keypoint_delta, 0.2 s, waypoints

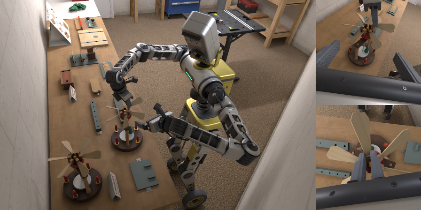R -110 830 924, 27 94 20, 63 -1 -78, 11. L -5 764 763, -56 47 68, 77 0 63, 110. Base. Camera 1101, 3 67 74, 100 -5 0

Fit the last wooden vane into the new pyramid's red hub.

R500504500507501492493501509 L500500500 B500500500
